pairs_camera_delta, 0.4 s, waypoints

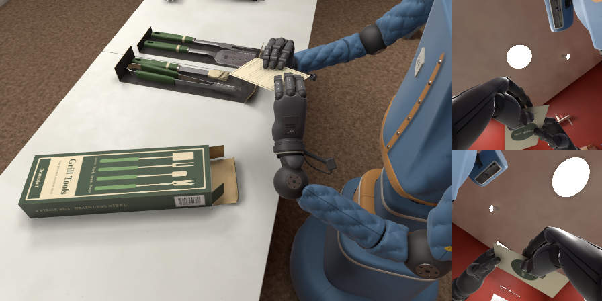R 126 -200 859, -34 64 -69, -4 -74 -67, 0, tips 17 41 123, 24 54 124, 6 53 124, -13 50 121. L 148 -148 792, 3 -73 68, 10 68 73, 4, tips 17 -37 123, 25 -59 124, 6 -57 125, -13 -56 121. Camera 800, 0 -64 -77

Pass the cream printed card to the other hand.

R: position x=+0 y=+0 z=+0 thumb thumb_x=+2 thumb_y=+17 thumb_z=-7 index index_x=-1 index_y=-12 index_z=-5 middle middle_x=+0 middle_y=-4 middle_z=-2 ring ring_x=+0 ring_y=-3 ring_z=-2 | L: position x=+0 y=+0 z=+0 grip=-4 thumb thumb_x=+0 thumb_y=-4 thumb_z=+1 index index_x=+0 index_y=+6 index_z=+0 middle middle_x=+0 middle_y=+5 middle_z=+0 ring ring_x=+0 ring_y=+4 ring_z=+0
